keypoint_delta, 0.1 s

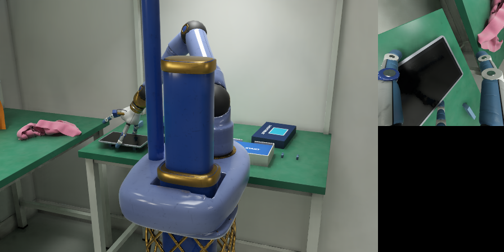R -317 609 1684, -56 80 20, -8 -29 95, 142, tips 0 -89 144, 71 41 147, -75 43 144. Base. Camera 1463, 0 32 95, 100 1 0

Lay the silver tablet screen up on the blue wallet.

R500500500t500506501i500500500m508496502 B500500500
